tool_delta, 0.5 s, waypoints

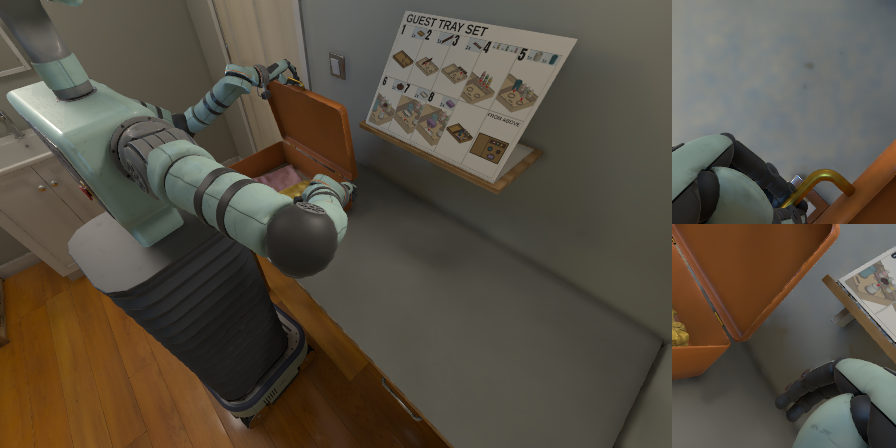R -13 584 629, 8 98 19, 42 -20 88, 50, tips 12 8 105, 18 71 106, 3 70 106. L -158 398 1046, 51 73 46, -54 69 -49, 0, tips 13 -35 103, 18 -41 105, 3 -39 103. Base. Camera 836, -5 72 69, 100 7 0

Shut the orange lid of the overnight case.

R500499500500500500501t500500500i500500500m500500500 L502528479498500500500t503477488i498515492m501504498 B500500500
